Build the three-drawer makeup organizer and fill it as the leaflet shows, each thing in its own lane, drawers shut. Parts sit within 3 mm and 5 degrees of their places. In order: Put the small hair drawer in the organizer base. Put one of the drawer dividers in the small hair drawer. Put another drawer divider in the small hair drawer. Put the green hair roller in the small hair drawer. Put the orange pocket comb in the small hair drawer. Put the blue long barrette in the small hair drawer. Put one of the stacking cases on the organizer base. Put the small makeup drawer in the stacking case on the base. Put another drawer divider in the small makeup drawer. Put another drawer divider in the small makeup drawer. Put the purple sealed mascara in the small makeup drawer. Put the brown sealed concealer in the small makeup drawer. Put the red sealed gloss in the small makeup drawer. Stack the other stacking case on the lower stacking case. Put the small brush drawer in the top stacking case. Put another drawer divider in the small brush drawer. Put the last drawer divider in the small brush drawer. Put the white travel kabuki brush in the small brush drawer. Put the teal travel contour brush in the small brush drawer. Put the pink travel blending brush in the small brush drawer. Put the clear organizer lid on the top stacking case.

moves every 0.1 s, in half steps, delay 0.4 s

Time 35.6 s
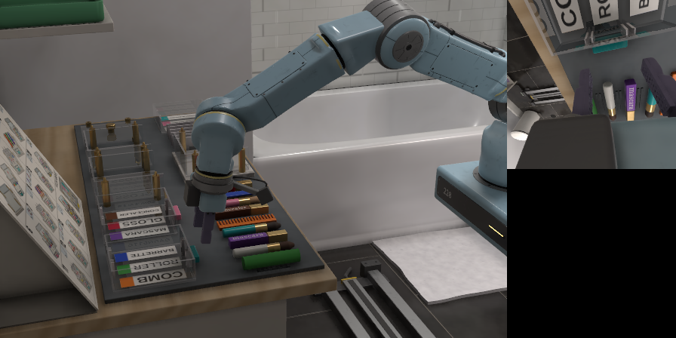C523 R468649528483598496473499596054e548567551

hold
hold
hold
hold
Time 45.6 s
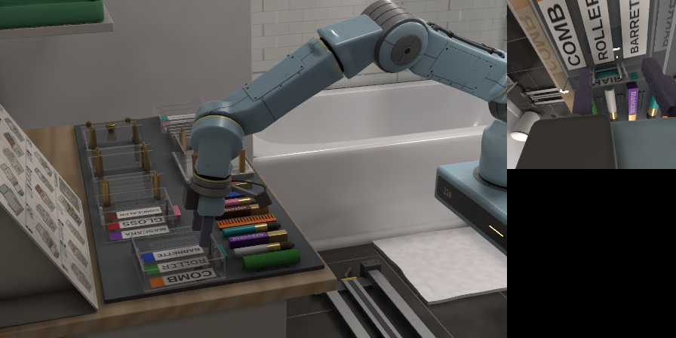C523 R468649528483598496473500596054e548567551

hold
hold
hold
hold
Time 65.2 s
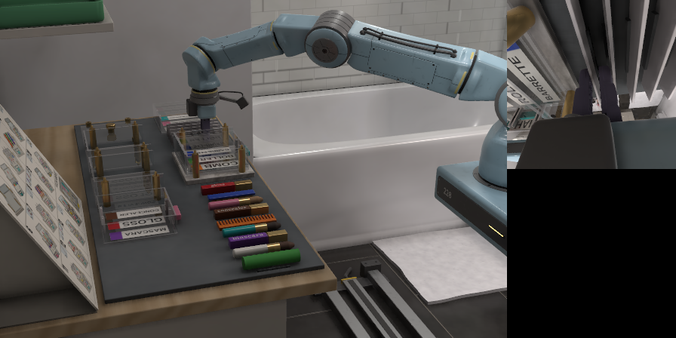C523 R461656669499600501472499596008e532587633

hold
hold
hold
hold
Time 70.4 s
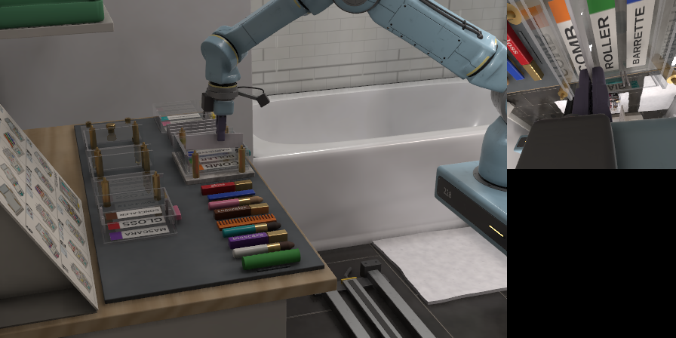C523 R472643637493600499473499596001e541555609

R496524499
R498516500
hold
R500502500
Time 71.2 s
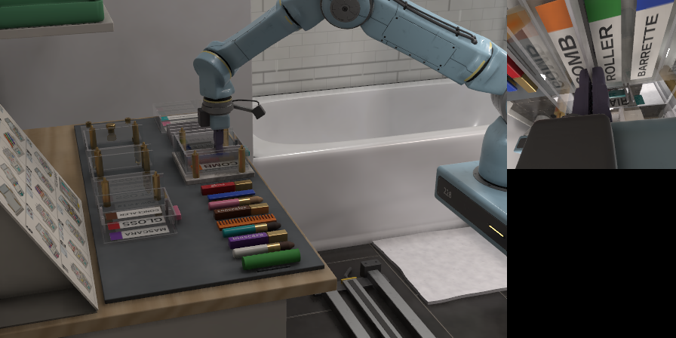C523 R471650636499600501473499596001e537561609

R500502500500500500503
hold
hold
hold
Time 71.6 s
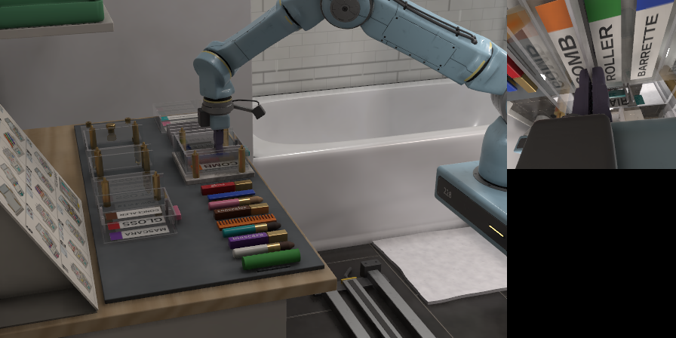C523 R471650636499600501473499596001e537561609

hold
hold
hold
hold
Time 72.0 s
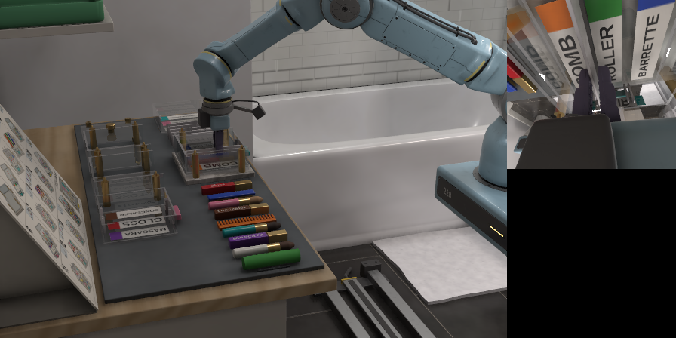C523 R471651636499600501473499596008e537561609

hold
hold
hold
hold
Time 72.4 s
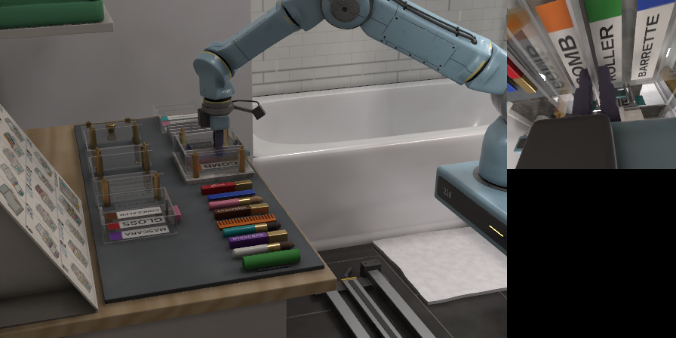C523 R471651636499600501473499596008e537561609

hold
hold
hold
hold
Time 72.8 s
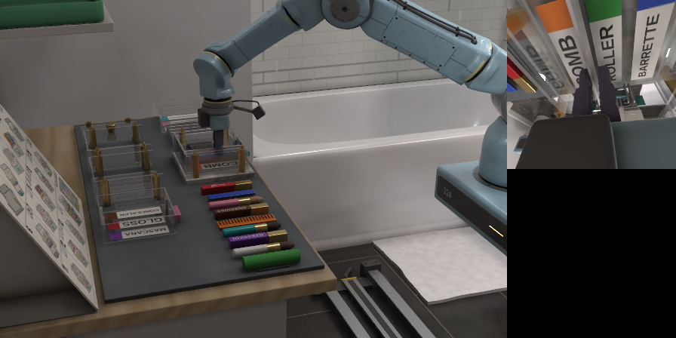C523 R471651636499600501473499596008e537561609

hold
hold
hold
hold
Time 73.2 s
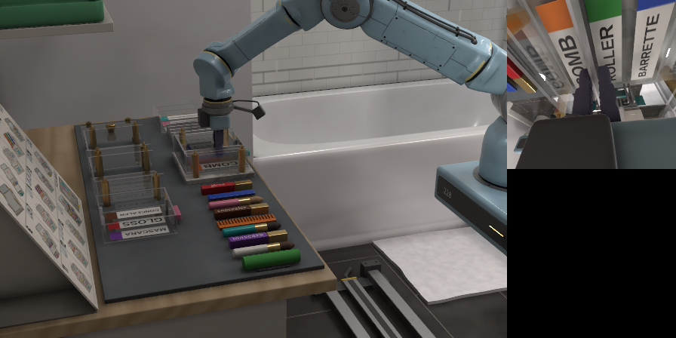C523 R471651636499600501473499596008e537561609

hold
hold
hold
hold
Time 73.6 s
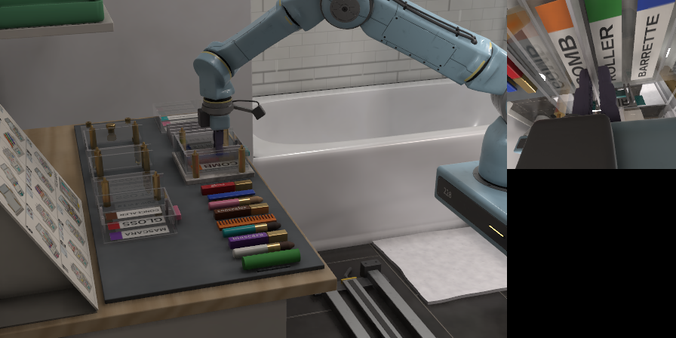C523 R471651636499600501473499596008e537561609

hold
hold
hold
hold
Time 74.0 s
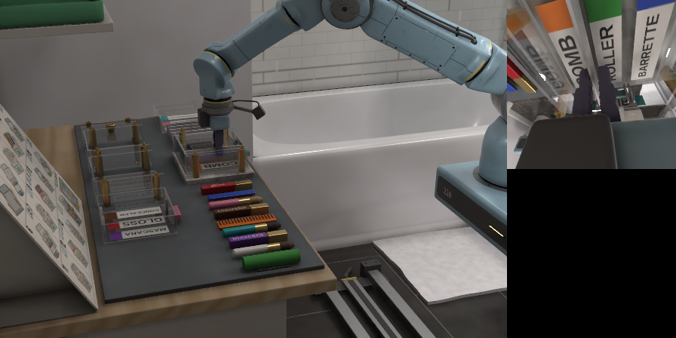C523 R471651636499600501473499596008e537561609

hold
hold
R500478498
R500456500
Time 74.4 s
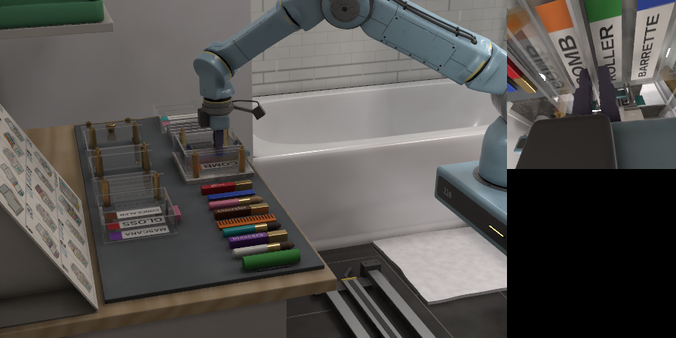C523 R471651636499600501473499596008e537561609

R498448519500500502500
R495454544499500506500
R489466574496500511500
R487480597495500515500
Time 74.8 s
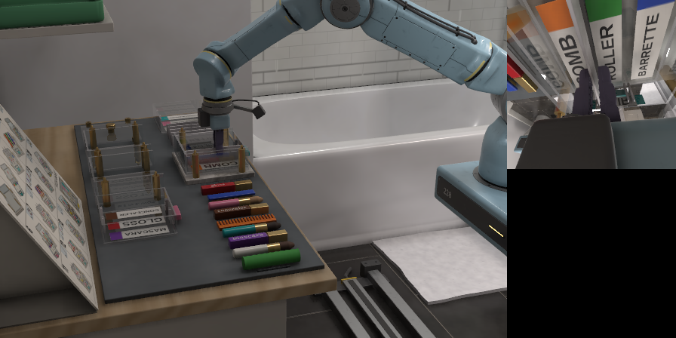C523 R470649636499600501473499596008e538561609

R485500605495500515500
R485510607495500515500
R486524599495500515500
R488536588497500513500e496550560
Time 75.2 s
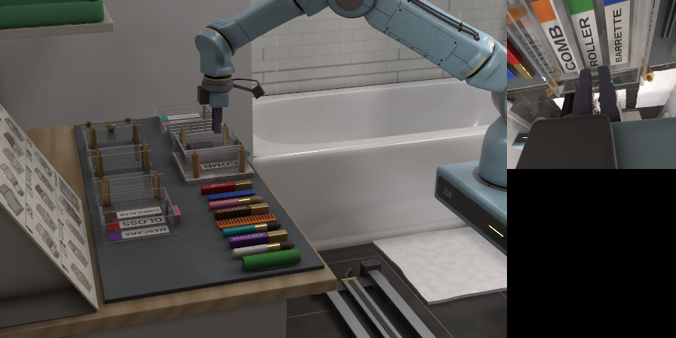C523 R469639645494600500473498596008e540557614

R491540557498500509500
R495538527
R498522509500502502500
hold
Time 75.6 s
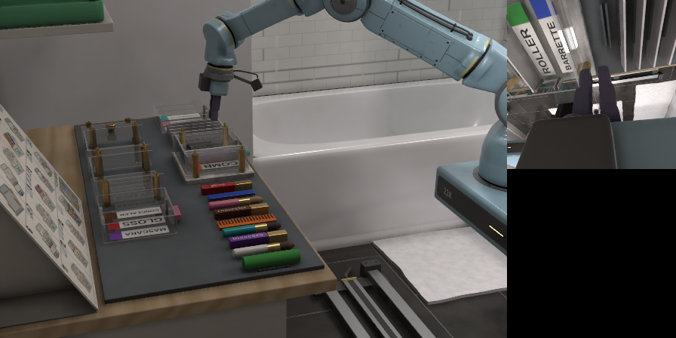C523 R466641667483599496473499596008e541564631

R500500498500500502500
hold
hold
hold
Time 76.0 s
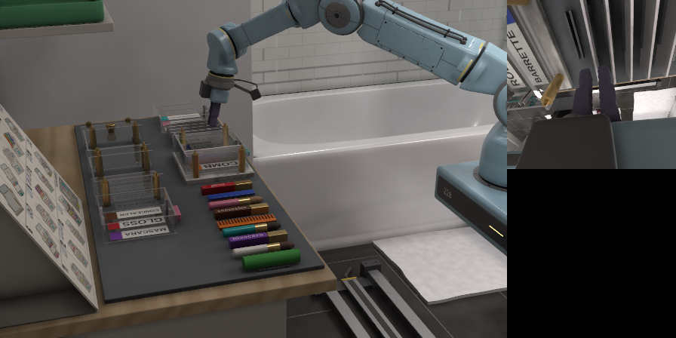C523 R465648676480598495473499596008e540571637

hold
hold
hold
hold
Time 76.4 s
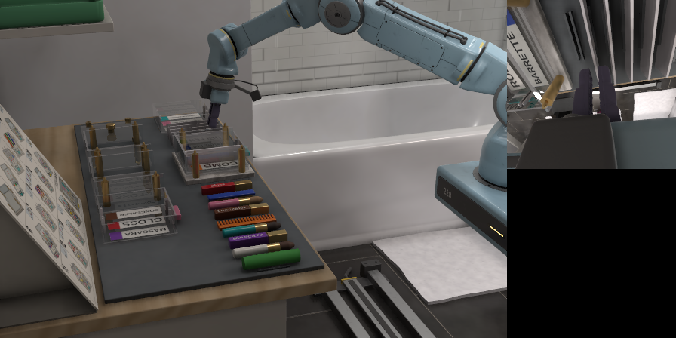C523 R465648675479598495473499596008e540571637

hold
hold
hold
hold
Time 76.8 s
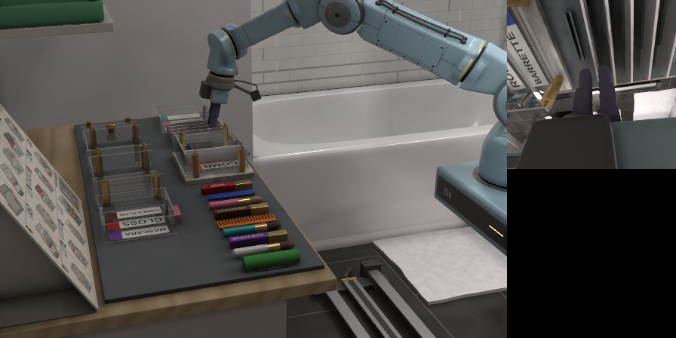C523 R465648675479598495473499596008e540571637

hold
hold
R487504497
R476510495500500498500
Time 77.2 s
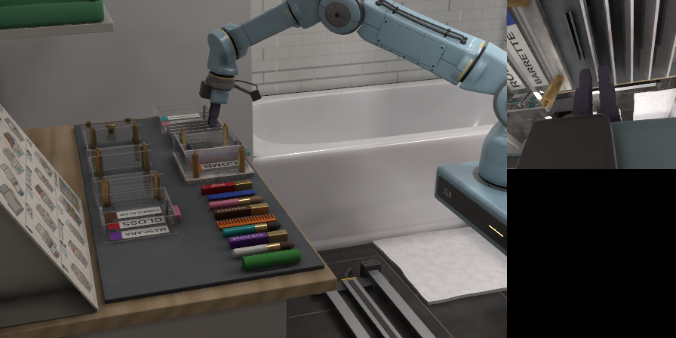C523 R465648675479598495473499596008e540571637

R476522495
R485530497
R492528500
R496522503
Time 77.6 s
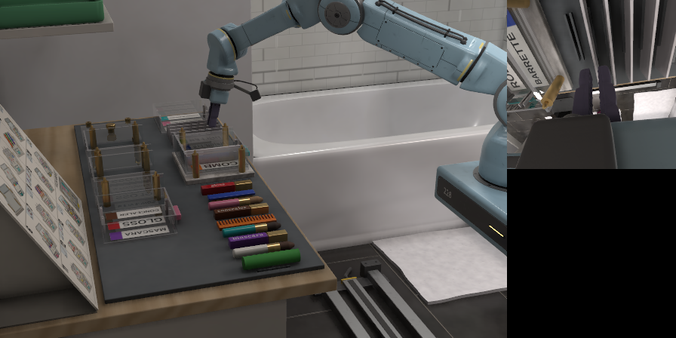C523 R464648675479598495473499596008e539572637

R499510504
hold
hold
R500500500500500500492
